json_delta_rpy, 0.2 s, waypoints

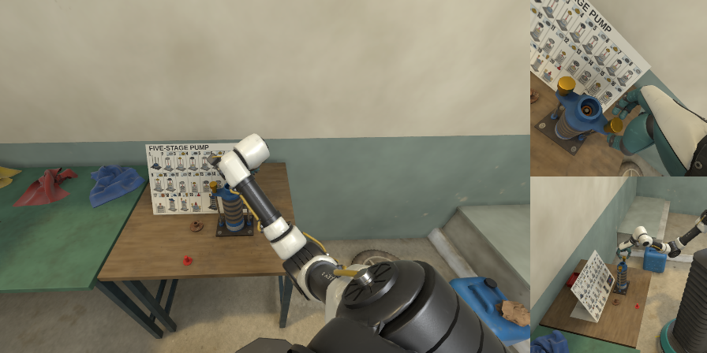R 521 -384 243, 0 1 -100, 86 -52 0, 32, tips 14 23 124, 24 70 125, 6 70 125, -10 41 59, -21 39 53. Base. Head -42 41. Camera 55 -60 756, 57 -50 -65, -67 -75 0

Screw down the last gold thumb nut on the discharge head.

{"arm": {"position": {"x": -1.1, "y": 0.2, "z": 0.3}, "rotation": {"roll": 0.4, "pitch": -0.4, "yaw": 27.9}, "thumb": {"thumb_x": 0.6, "thumb_y": 0.4, "thumb_z": 0.0}, "index": {"index_x": 0.0, "index_y": 0.5, "index_z": 0.0}, "middle": {"middle_x": 0.0, "middle_y": 0.5, "middle_z": 0.0}, "ring": {"ring_x": 0.0, "ring_y": -0.6, "ring_z": 5.3}, "little": {"little_x": 0.6, "little_y": -0.5, "little_z": 2.0}}, "base": {"forward": -0.1, "left": -0.2, "turn_left": 0.0}}
